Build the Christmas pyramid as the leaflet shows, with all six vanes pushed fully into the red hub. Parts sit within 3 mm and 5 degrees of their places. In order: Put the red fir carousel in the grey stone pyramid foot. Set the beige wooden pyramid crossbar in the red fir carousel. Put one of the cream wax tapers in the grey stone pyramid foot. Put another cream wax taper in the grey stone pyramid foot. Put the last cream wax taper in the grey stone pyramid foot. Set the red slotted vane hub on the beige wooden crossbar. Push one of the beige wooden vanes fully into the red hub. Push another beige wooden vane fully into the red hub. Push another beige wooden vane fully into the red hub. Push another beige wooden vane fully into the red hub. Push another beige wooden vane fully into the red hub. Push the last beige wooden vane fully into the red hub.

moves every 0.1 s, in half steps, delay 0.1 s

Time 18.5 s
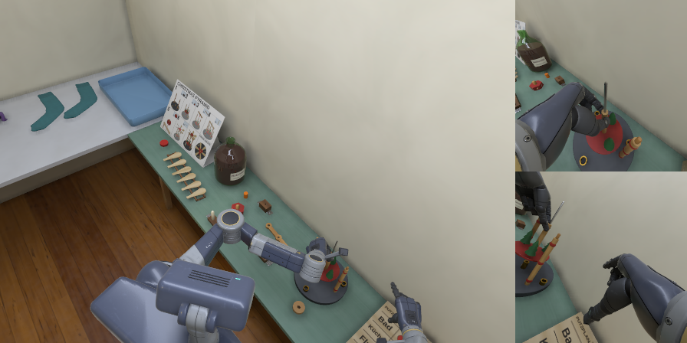C547 R632776364507582557509442581072t515488623i516605624m506544575r490540566l479539560e587780256 L585777407557581512517502402003t516466624i516443626m506455563r490457556l478458550e493743411

L496498501
L494498501
R496496499 L492498503
hold
hold
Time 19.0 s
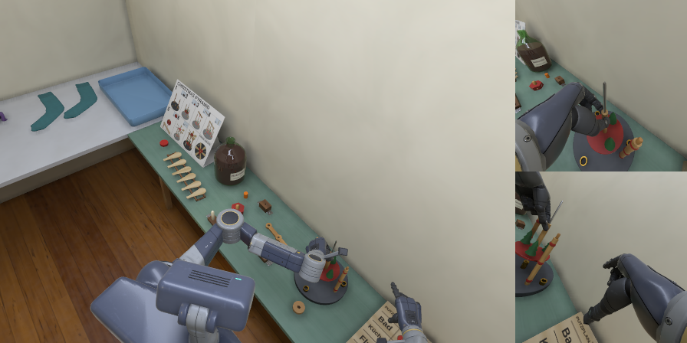C547 R632776364507582557509443581072t515488623i516605624m506544575r490540566l479539560e587780256 L585777408557581512517502402003t516466624i516443626m506455563r490457556l478458550e492743411

hold
L500506498502500500500
L500512498504500499500
L500516500
L498516500t501488496e504504497
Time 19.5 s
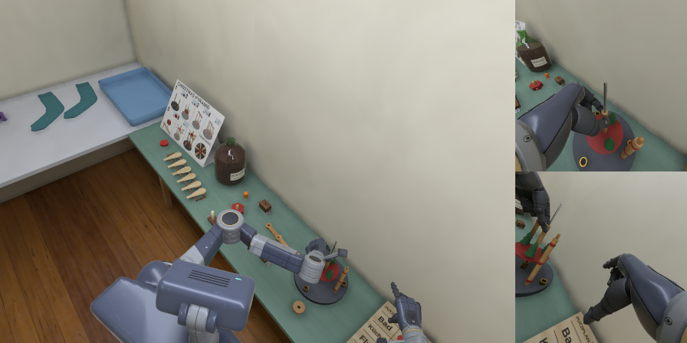C547 R632776364507582557509443581072t515488623i516605624m506544575r490540566l479539560e587780256 L585779408557581513517504402003t516466624i516443626m506455563r490457556l478458550e493744411

L496516499e504504497
L496520499e504506497
L496526501
L498526500
L498524498
